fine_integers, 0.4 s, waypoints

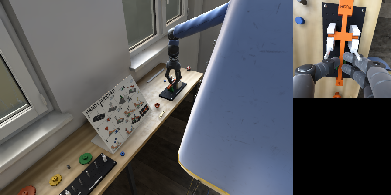R 635 -638 847, -5 11 -99, -100 -3 4, 3, tips 0 -16 176, 15 10 178, -15 10 178. Base. Camera 8 454 1701, 50 -61 -62, -81 -58 -8
63468,-63797,84711,-22192,21527,1692,338,0,-1579,17617,1517,1040,17755,-1517,978,17757,0,0,0

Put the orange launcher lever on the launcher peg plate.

63433,-63876,84714,-22386,21339,1717,462,0,-1760,17633,1517,1221,17767,-1517,1132,17766,0,0,0
